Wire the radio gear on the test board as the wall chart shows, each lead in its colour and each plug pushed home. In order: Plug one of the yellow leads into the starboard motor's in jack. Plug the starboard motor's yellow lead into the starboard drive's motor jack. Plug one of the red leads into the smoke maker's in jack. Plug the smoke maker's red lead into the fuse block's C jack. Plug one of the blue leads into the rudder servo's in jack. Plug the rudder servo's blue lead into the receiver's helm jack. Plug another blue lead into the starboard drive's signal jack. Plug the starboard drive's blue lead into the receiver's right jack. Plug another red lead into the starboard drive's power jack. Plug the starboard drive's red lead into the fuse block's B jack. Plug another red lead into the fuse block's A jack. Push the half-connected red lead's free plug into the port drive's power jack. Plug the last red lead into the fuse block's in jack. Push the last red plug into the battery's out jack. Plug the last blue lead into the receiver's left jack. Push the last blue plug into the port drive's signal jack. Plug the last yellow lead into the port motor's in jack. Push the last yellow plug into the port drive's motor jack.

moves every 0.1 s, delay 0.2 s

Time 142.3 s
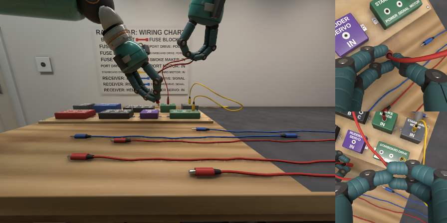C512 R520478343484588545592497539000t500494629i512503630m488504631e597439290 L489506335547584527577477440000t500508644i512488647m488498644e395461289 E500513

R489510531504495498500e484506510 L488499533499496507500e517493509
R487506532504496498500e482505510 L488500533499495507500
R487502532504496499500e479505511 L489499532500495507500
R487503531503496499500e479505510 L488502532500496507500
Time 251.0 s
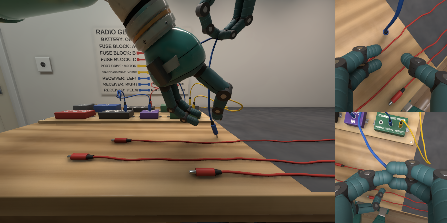C512 R527473320485591540596504528000t500493629i512503630m488503631e606423275 L518513304557577529570473434026t500522645i512479646m488479646e411463298 E500513

L509507512
L508505512
L505503507
L502501502
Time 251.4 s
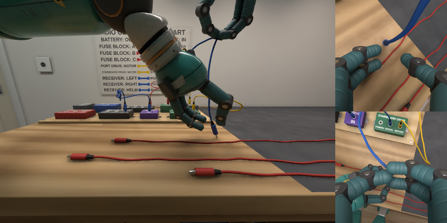C512 R527473320485590540596504528000t500493629i512503630m488503631e606423275 L522517309560575528567472432026t500522645i512479646m488479646e412468299 E500513

hold
hold
L502502503499499500500
L504505505e503500501
L504507505499500500500
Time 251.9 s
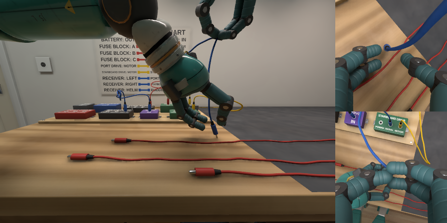C512 R527473320485590540596504528000t500493629i512503630m488503631e606423275 L523518311560575528567472432026t500522645i512479646m488479646e414469299 E500513

L504507504
L504508502
L503506501
L501504500
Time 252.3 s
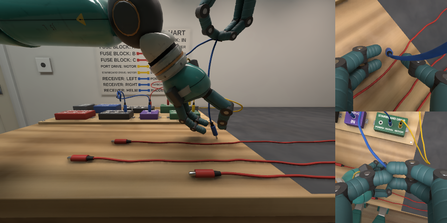C512 R526470316485591540596504527000t500493629i512503630m488503631e604420270 L523518309560576527568471432026t500522645i512479646m488479646e414467296 E500513

hold
L500500500
Lt500496500i500504500m500504500
Lt500495500m500505500
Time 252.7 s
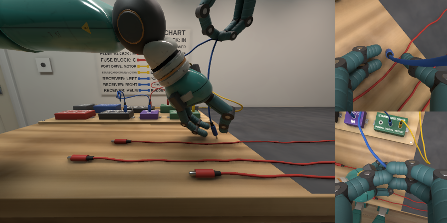C512 R525470316485591540596504527000t500493629i512503630m488503631e605420270 L523519309560575527567471432026t500522645i512479646m488479646e414468296 E500513

Li500504500
Lt500495500i500504500m500505500
Lt500495500i500504500m500505500
Lt500495500i500504500m500505500
